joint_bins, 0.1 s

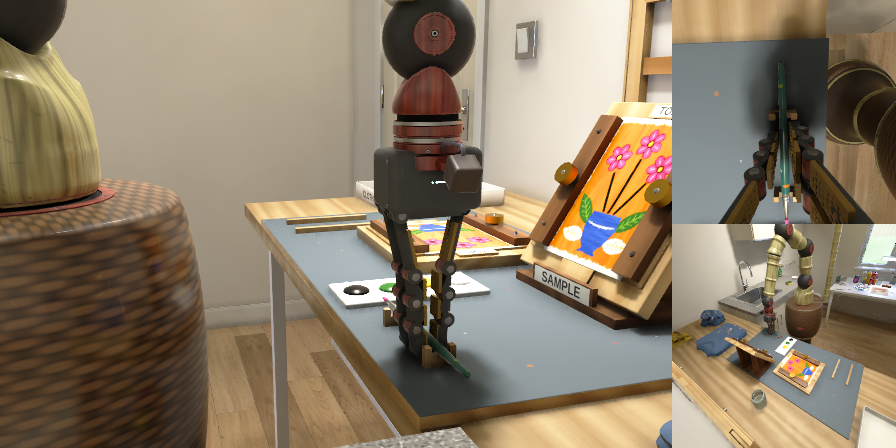R joints 33 3 48 109 1 18 -107, 361 -214 36, 1 0 -100, -96 29 -1, 13. Torso joints 251. Base. Camera -35 -666 270, 53 82 -21, 84 -54 -1

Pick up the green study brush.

128 128 128 128 128 128 128 1 128 128 128 128
